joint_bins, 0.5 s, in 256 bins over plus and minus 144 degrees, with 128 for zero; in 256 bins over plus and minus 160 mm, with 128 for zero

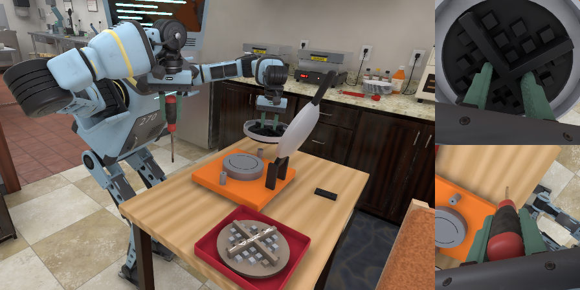R joints 155 58 -87 118 121 -107 -57, 390 -263 274, 1 0 -100, -84 -54 -1, 29. L joints 136 32 -95 90 -78 92 -20, 554 157 140, 0 -1 -100, -98 -22 1, 37. Torso joints 329. Base. Camera 821 -832 520, -40 81 -42, 88 46 5

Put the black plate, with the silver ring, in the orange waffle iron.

128 128 128 128 128 128 128 1 127 121 130 125 128 128 115 62 129 128 128 128
